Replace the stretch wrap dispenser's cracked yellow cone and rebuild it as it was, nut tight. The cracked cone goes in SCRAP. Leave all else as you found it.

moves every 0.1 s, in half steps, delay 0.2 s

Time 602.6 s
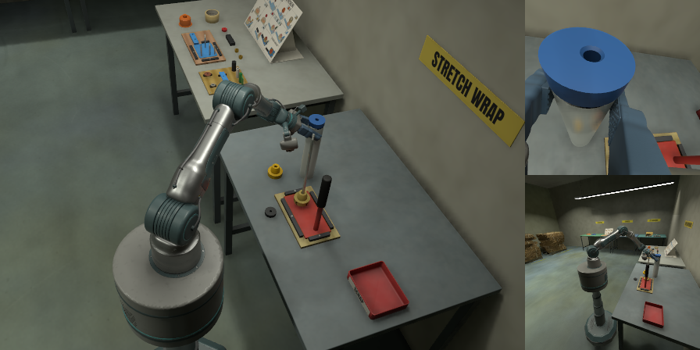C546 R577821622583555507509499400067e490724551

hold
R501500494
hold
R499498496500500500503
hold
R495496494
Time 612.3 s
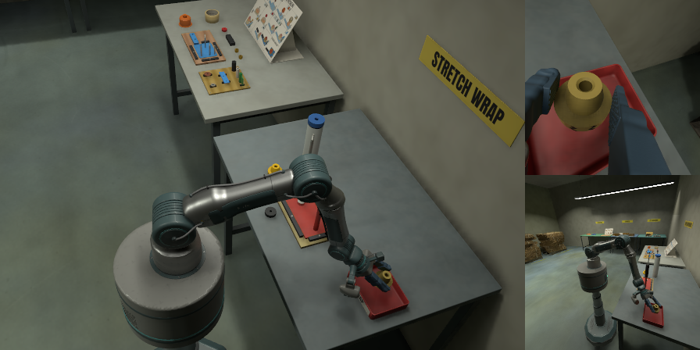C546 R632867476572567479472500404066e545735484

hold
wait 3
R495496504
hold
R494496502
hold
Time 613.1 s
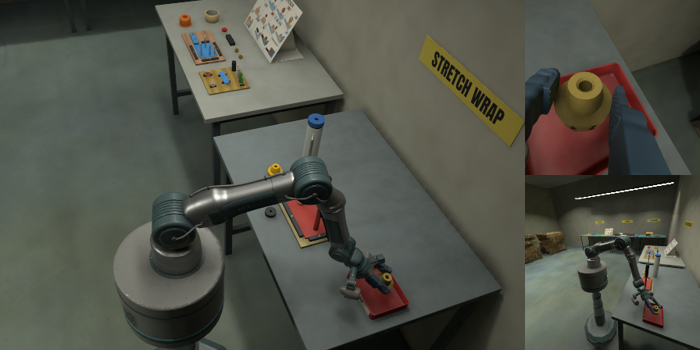C546 R632868475571567479472500404066e546737483

hold
R497506500499500498500
R498518501498500494500
R498536501496500488500
R498546501496500485500
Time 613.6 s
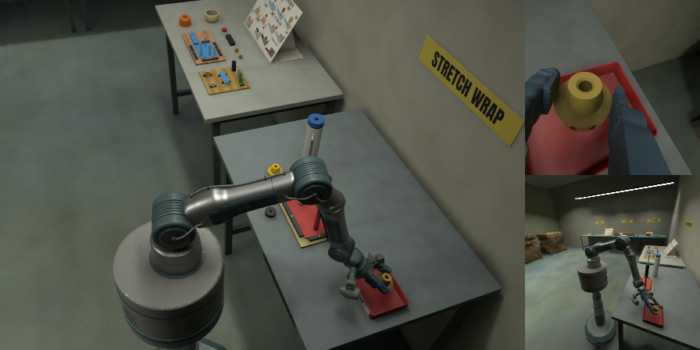C546 R631869475572566479472500404066e546737483

R497546500496500488500
R497536500498500491500
R496524501499500496500
R496514501
R498504501
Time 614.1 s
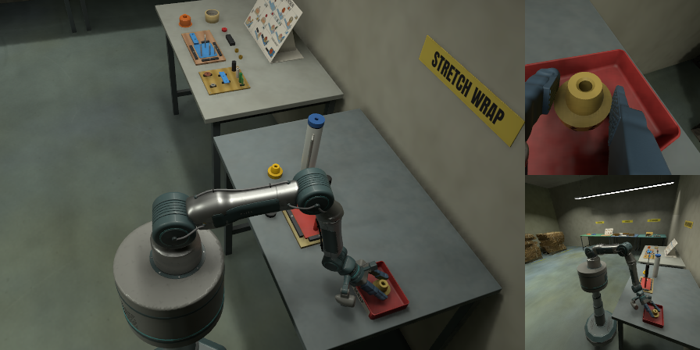C546 R632880475577559477471500404066e549750485

hold
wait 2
R496500501
R496504501
R496510501
R497496500
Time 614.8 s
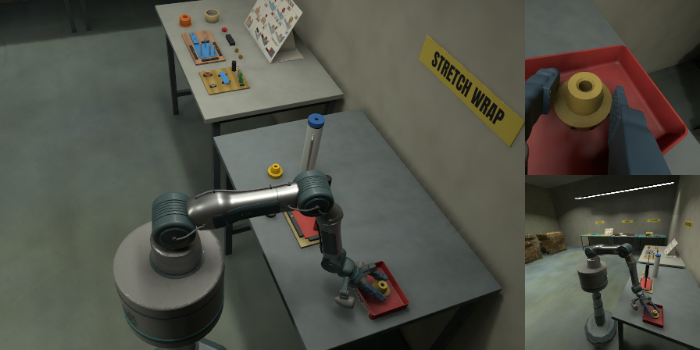C546 R632881475578559477471500404066e550753485

hold
hold
hold
hold
hold
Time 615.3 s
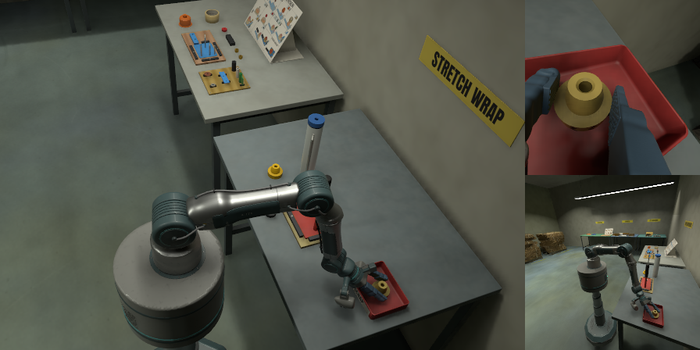C546 R632881475578559477471500404066e550753485

R497496500500500500510
R497496500500500500508
hold
hold
R496496501500500500503
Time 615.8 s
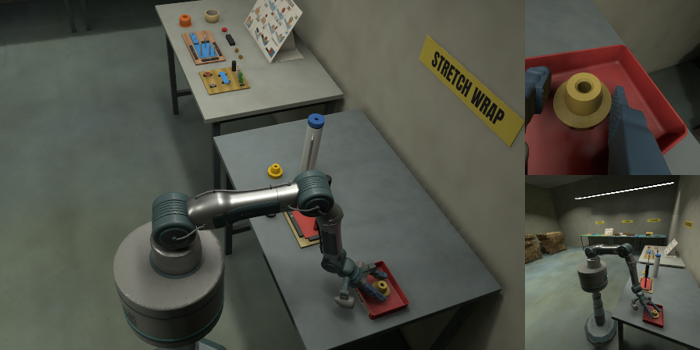C546 R632881475577559477471500404074e550753485

hold
R496490498
R496478495
R495454496
R494424499
R479412508499498498500
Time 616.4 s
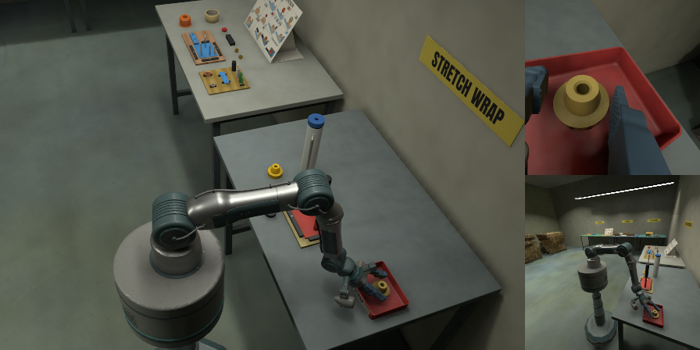C546 R632877474577559477471500404077e549749485

R452416523499496498500
R423442537500492500509
R405470546500490500500
R394494549500490500500
R391500551499490498500
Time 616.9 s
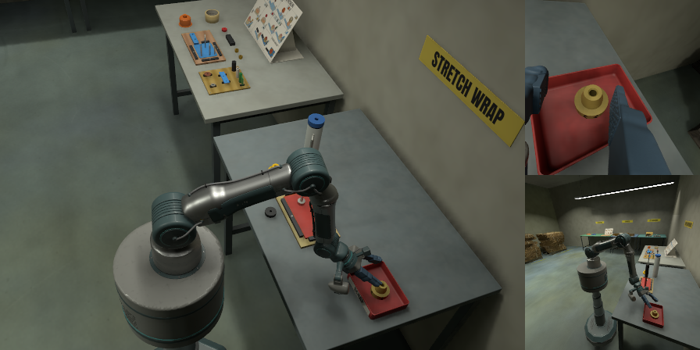C546 R621861480578559480475500403077e544733487

R392500553499490498500
R392502556499490498500
R394502559500488500500
R398502564500488500500
R403504567500488500500
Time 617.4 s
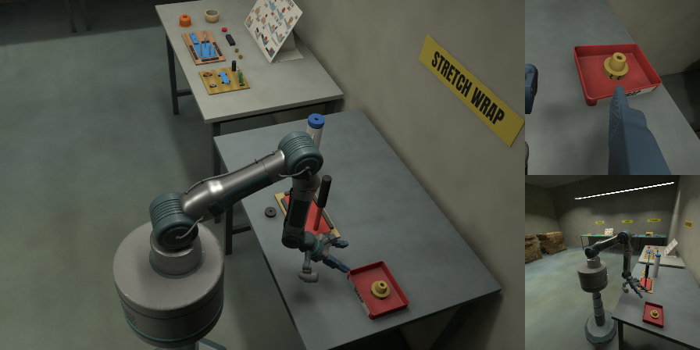C546 R594861493580558487484500401086e539728499

R406508575500488500500
R411510581500488500500
R417510587500488497500
R424510592500490497500
R427512597500490500500
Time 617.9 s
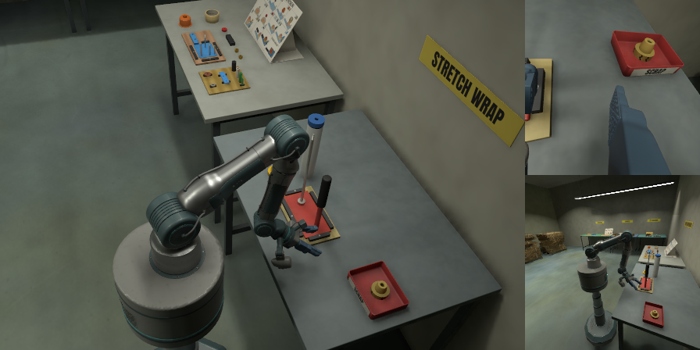C546 R569863514582558496496500400086e527732525

R431512599500488500500
R433512597500488500500
R436514598500488500500
R440512600500488500500
R445512603501488502500
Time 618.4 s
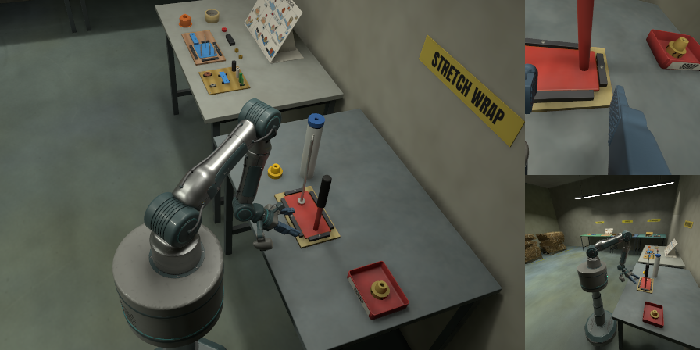C546 R554866536582557503504500400086e511735544

R452510606503488500500
R459508608503488500500
R465506611500488500500
R474502612500488500500
R480500614500488500500
